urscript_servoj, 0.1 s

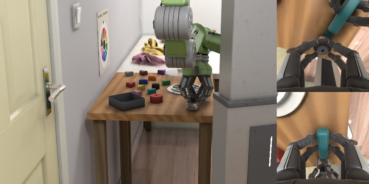R joints -18 8 31 56 55 -128 -172, 481 -27 21, -17 11 -98, -55 -84 0, 20, tips 18 -17 146, 18 19 146, -18 19 145, -18 -18 145. L joints -28 -33 68 64 43 -123 158, 383 37 54, -1 0 -100, -6 -100 0, 29, tips 19 22 147, 18 -23 147, -18 -22 147, -18 22 147. Torso joints 765. Base. Camera -1298 652 591, 94 -22 -28, -23 -97 -2
servoj([-0.3114, 0.1434, 0.5412, 0.9720, 0.9638, -2.2373, -2.9945]) # right
rq_move(214) # right
set_thumb([0.018, -0.017, 0.146]) # right
set_index([0.018, 0.019, 0.146]) # right
set_middle([-0.018, 0.019, 0.145]) # right
set_ring([-0.018, -0.018, 0.145]) # right
servoj([-0.4891, -0.5706, 1.1840, 1.1180, 0.7511, -2.1553, 2.7516]) # left
rq_move(197) # left
set_thumb([0.019, 0.022, 0.147]) # left
set_index([0.018, -0.023, 0.147]) # left
set_middle([-0.018, -0.022, 0.147]) # left
set_ring([-0.018, 0.022, 0.147]) # left
set_torso([0.765])
set_base([0.000, 0.000, 0.0000])

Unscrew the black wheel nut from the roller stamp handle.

servoj([-0.3102, 0.1453, 0.5432, 0.9694, 0.9681, -2.2412, -2.9918]) # right
rq_move(244) # right
set_thumb([0.018, 0.017, 0.126]) # right
set_index([0.018, -0.027, 0.117]) # right
set_middle([-0.018, -0.027, 0.114]) # right
set_ring([-0.018, 0.027, 0.113]) # right
servoj([-0.4892, -0.5706, 1.1834, 1.1183, 0.7511, -2.1556, 2.7490]) # left
rq_move(199) # left
set_index([0.018, -0.022, 0.147]) # left
set_ring([-0.018, 0.021, 0.147]) # left
